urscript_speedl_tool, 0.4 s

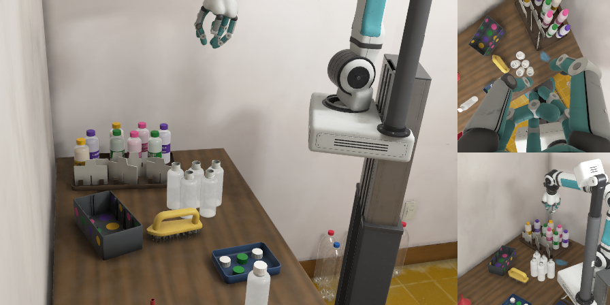R -33 327 1494, -25 96 12, 91 19 36, 16, tips 0 -16 147, 51 -16 147, 9 13 147, -9 13 147, 20 7 93. Base. Camera 854, 3 41 91, 100 -6 0

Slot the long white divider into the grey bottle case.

speedl(in_tool([0.035, -0.040, 0.063, 0.02, -0.09, -0.28]), a=5)
rq_move(229)
set_thumb([0.000, 0.000, 0.000])
set_index([0.000, 0.000, 0.000])
set_middle([0.000, 0.000, 0.000])
set_ring([0.000, 0.000, 0.000])
set_little([0.000, 0.000, 0.000])
set_base([0.000, 0.000, 0.000])
